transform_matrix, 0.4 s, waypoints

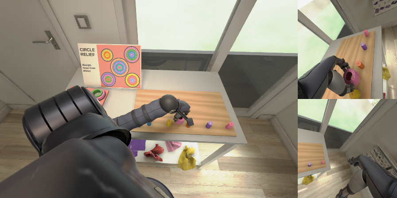R 499 -101 450, 0 0 -100, 100 0 0, 96, tips 15 -12 123, 21 106 124, 4 106 125, -13 107 122, -28 104 102. L 457 214 107, 0 0 -100, -100 3 0, 43, tips 14 -17 124, 24 -75 125, 6 -74 125, -10 -41 57, -21 -40 52. Base. Head 49 52. Camera 100 57 712, 40 47 -79, 75 -66 0
right matrix: 0.000 1.000 0.000 0.499 1.000 0.000 0.000 -0.101 0.000 0.000 -1.000 0.450; gripper: 0.096; thumb: 0.015 -0.012 0.123; index: 0.021 0.106 0.124; middle: 0.004 0.106 0.125; ring: -0.013 0.107 0.122; little: -0.028 0.104 0.102
left matrix: -0.028 -1.000 0.002 0.457 -1.000 0.028 -0.001 0.214 0.000 -0.002 -1.000 0.107; gripper: 0.043; thumb: 0.014 -0.017 0.124; index: 0.024 -0.075 0.125; middle: 0.006 -0.074 0.125; ring: -0.010 -0.041 0.057; little: -0.021 -0.040 0.052
base: 0.000 0.000 0.000
head: 0.856 0.906

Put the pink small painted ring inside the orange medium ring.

right matrix: 0.000 1.000 0.000 0.498 1.000 0.000 0.000 -0.101 0.000 0.000 -1.000 0.450
left matrix: 0.015 -1.000 0.001 0.456 -1.000 -0.015 -0.001 0.235 0.001 -0.001 -1.000 0.108; gripper: 0.028; thumb: 0.016 -0.037 0.120; index: 0.023 -0.063 0.123; middle: 0.006 -0.065 0.122; ring: -0.011 -0.042 0.057; little: -0.021 -0.041 0.051
